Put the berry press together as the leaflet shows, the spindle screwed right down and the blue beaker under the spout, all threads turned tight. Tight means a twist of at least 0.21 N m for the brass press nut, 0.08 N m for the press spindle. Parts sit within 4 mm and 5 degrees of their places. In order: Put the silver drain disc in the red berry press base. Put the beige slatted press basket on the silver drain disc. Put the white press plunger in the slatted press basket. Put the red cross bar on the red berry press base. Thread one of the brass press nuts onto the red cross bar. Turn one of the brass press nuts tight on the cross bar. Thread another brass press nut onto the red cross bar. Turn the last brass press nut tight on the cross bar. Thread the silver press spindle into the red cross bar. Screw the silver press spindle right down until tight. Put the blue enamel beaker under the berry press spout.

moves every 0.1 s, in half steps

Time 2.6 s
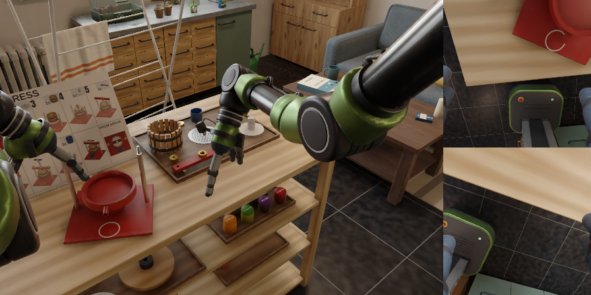C534 R501643432495600504548499588126t500425646i512574647m488574647e546569368 L409622396499600503591500542126t500575645i512426647m488426647e440564313

R502498498 L502498498t500499500i500501500m500501500
L496490492t500491500i500509500m500509500
L490480482502496502500t500488500i500512500m500512500
L480462464504492502500t500489500i500511500m500511500
L471444444508488502500t500489500i500511500m500511500
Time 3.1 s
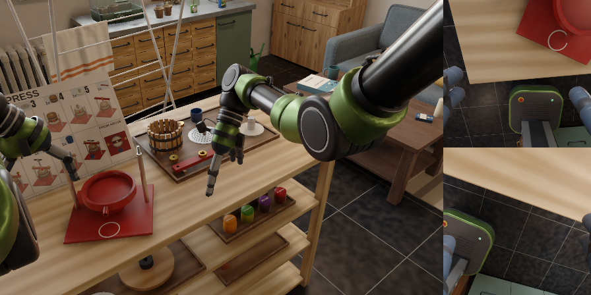C534 R502643432495600503548499588126t500425646i512574647m488574647e546569368 L407618393498600504589500545108t500563646i512438647m488438647e440566311

R500498496 L461426418514480504500t500489500i500511500m500511500
L453412394522470504500t500489500i500511500m500511500
L453410374534458504500t500489500i500511500m500511500
L455412358548446502500t500489500i500511500m500511500
L457430348556434501500t500489500i500511500m500511500
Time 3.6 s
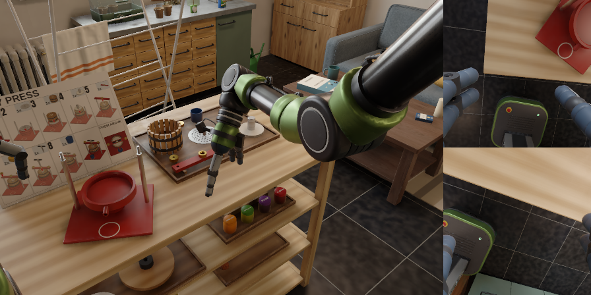C534 R501643432495600503548499588126t500425646i512574647m488574647e546569368 L398602372492597524576490565076t500547646i512454647m488454647e445576292

L457452342558426501500t500489500i500511500m500511500
L461482338548424504500t500489500i500512500m500512500
L466512334532428506500t500488500i500512500m500512500
L477538338514438508500t500488500i500512500m500512500
L489556344496450508500t500494500i500504500m500504500
